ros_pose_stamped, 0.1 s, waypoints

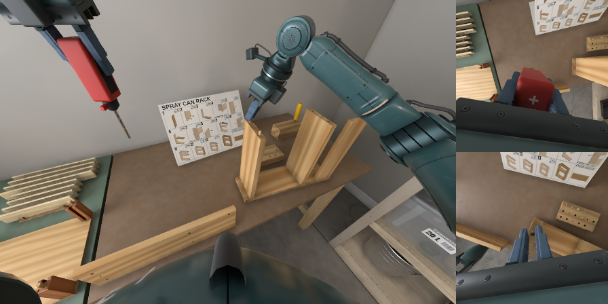R 532 -71 344, 22 30 -93, 81 -59 0, 13. L 444 262 493, 26 0 -97, 1 -100 0, 42. Base. Head 0 42. Camera 113 0 569, 74 0 -67, 0 -100 0
right_pose: {position: {x: 0.5318, y: -0.0709, z: 0.3441}, orientation: {x: -0.876, y: -0.443, z: -0.169, w: 0.086}}
right_gripper: {position: 0.0132}
left_pose: {position: {x: 0.4440, y: 0.2624, z: 0.4934}, orientation: {x: -0.991, y: -0.004, z: -0.132, w: 0.001}}
left_gripper: {position: 0.0418}
base: {forward: 0.0000, left: 0.0000, turn_left: 0.000}
head: {pan: -0.001, tilt: 0.735}

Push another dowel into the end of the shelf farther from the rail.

right_pose: {position: {x: 0.5318, y: -0.0719, z: 0.3581}, orientation: {x: -0.875, y: -0.444, z: -0.170, w: 0.089}}
left_pose: {position: {x: 0.4433, y: 0.2623, z: 0.4943}, orientation: {x: -0.991, y: 0.000, z: -0.132, w: 0.001}}
left_gripper: {position: 0.0319}
base: {forward: 0.0000, left: -0.0003, turn_left: 0.000}
head: {pan: 0.004, tilt: 0.735}
